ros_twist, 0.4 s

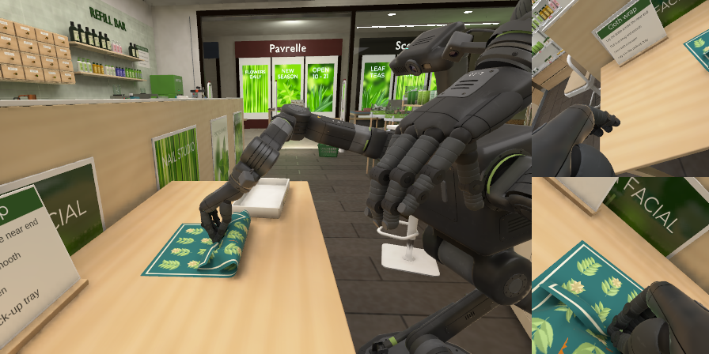R 647 -62 26, 0 0 -100, 97 -24 0, 0, tips 15 47 123, 23 52 126, 3 50 126, -13 51 122, -28 52 109. L 429 340 239, 0 0 -100, -100 0 0, 96, tips 15 12 123, 21 -106 124, 4 -106 125, -13 -107 122, -28 -104 102. Base. Camera 649 594 350, -18 -95 -26, -98 19 -1

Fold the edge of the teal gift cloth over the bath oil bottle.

right_twist: {linear: {x: 0.022, y: -0.005, z: 0.030}, angular: {x: 0.00, y: -0.05, z: 0.00}}
right_gripper: {position: 0.026}
right_thumb: {thumb_x: 0.000, thumb_y: -0.040, thumb_z: 0.006}
right_index: {index_x: -0.001, index_y: 0.032, index_z: 0.002}
right_middle: {middle_x: 0.002, middle_y: 0.029, middle_z: 0.002}
right_ring: {ring_x: 0.000, ring_y: 0.025, ring_z: 0.000}
right_little: {little_x: 0.003, little_y: 0.024, little_z: -0.002}
left_twist: {linear: {x: 0.000, y: 0.000, z: 0.000}, angular: {x: 0.00, y: 0.00, z: 0.00}}
left_gripper: {position: 0.096}
left_thumb: {thumb_x: 0.000, thumb_y: 0.000, thumb_z: 0.000}
left_index: {index_x: 0.000, index_y: 0.000, index_z: 0.000}
left_middle: {middle_x: 0.000, middle_y: 0.000, middle_z: 0.000}
left_ring: {ring_x: 0.000, ring_y: 0.000, ring_z: 0.000}
left_little: {little_x: 0.000, little_y: 0.000, little_z: 0.000}
cmd_vel: {linear: {x: 0.000, y: 0.000}, angular: {z: 0.000}}
